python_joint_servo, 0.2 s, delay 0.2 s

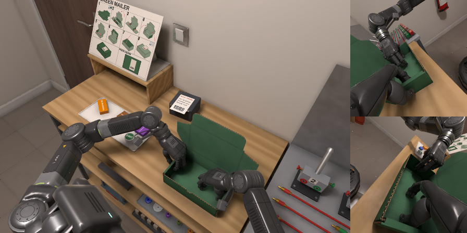R joints 109 39 -88 91 115 -65 -40, 545 -87 837, 1 0 -100, 6 100 0, 52, tips 15 13 124, 24 81 125, 6 80 125, -10 40 66, -21 39 60. L joints 96 37 -65 90 108 -76 -34, 537 79 861, -4 -8 -100, -6 100 -8, 5, tips 15 -36 123, 23 -55 125, 6 -56 124, -10 -44 56, -22 -42 51. Torso joints 125. Base. Camera 142 -248 1686, 53 44 -73, 63 -77 0
right.servo_j([1.898, 0.689, -1.528, 1.580, 2.011, -1.128, -0.692])
right.gripper.move(0.052)
right.move_thumb(0.015, 0.013, 0.124)
right.move_index(0.024, 0.081, 0.125)
right.move_middle(0.006, 0.080, 0.125)
right.move_ring(-0.010, 0.040, 0.066)
right.move_little(-0.021, 0.039, 0.060)
left.servo_j([1.670, 0.646, -1.139, 1.571, 1.880, -1.329, -0.602])
left.gripper.move(0.005)
left.move_thumb(0.015, -0.036, 0.123)
left.move_index(0.023, -0.055, 0.125)
left.move_middle(0.006, -0.056, 0.124)
left.move_ring(-0.010, -0.044, 0.056)
left.move_little(-0.022, -0.042, 0.051)
torso.move(0.125)
base.move(0.000, 0.000, 0.000)

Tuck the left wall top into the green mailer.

right.servo_j([1.882, 0.693, -1.539, 1.588, 2.001, -1.121, -0.699])
right.gripper.move(0.037)
right.move_thumb(0.018, 0.016, 0.124)
right.move_index(0.024, 0.078, 0.126)
right.move_middle(0.007, 0.080, 0.126)
right.move_ring(-0.010, 0.041, 0.066)
right.move_little(-0.021, 0.039, 0.059)
left.servo_j([1.650, 0.647, -1.147, 1.572, 1.869, -1.320, -0.610])
left.gripper.move(0.000)
left.move_thumb(0.016, -0.044, 0.120)
left.move_index(0.022, -0.049, 0.123)
left.move_middle(0.006, -0.054, 0.123)
left.move_ring(-0.010, -0.043, 0.056)
torso.move(0.123)
